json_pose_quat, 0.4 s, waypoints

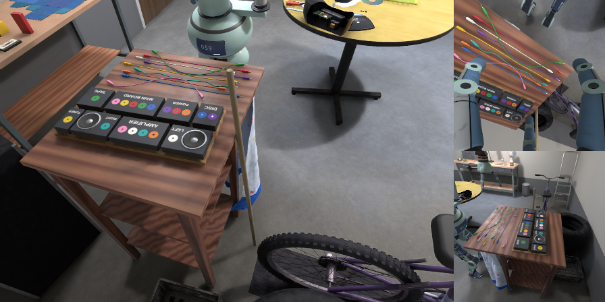R 341 63 1153, 0 0 -100, 0 100 0, 142, tips 0 -82 147, 71 41 147, -71 41 147. Base. Camera 1196 455 1478, -60 -21 -77, -28 96 -5
{"arm": {"position": [0.341, 0.063, 1.153], "rotation": [0.000, 0.000, -1.000, 0.000], "gripper": 0.142, "thumb": [0.000, -0.082, 0.147], "index": [0.071, 0.041, 0.147], "middle": [-0.071, 0.041, 0.147]}, "base": [0.000, 0.000, 0.000]}

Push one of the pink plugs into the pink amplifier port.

{"arm": {"position": [0.340, 0.064, 1.153]}, "base": [0.006, -0.014, 0.011]}
